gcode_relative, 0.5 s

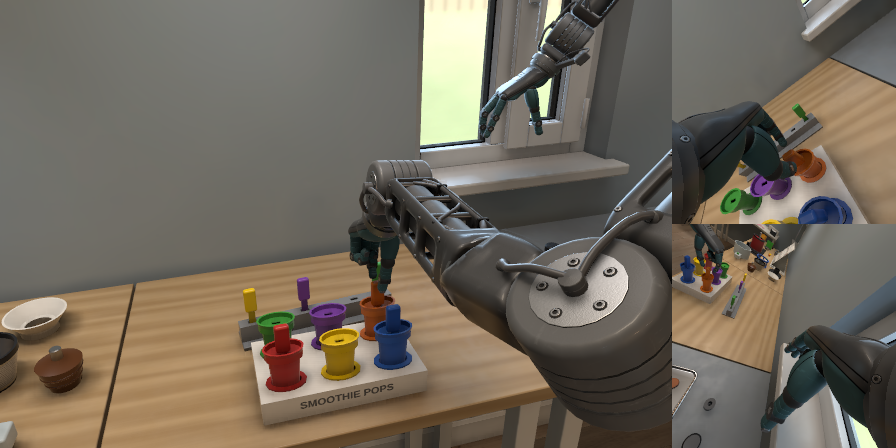R 355 -379 293, 0 0 -100, 91 42 0, 96, tips 15 -12 123, 21 106 124, 4 106 125, -13 107 122. L 492 118 153, 3 1 -100, -65 76 -1, 16, tips 15 -25 125, 15 -69 125, 7 -43 73, -10 -40 66. Base. Camera 235 801 568, 40 -83 -40, -91 -42 -4

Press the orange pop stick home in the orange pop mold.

T2 G91 G1 X12.1 Y-15.1 Z13.1 A-0.2 B1.2 C-1.6 S15.3
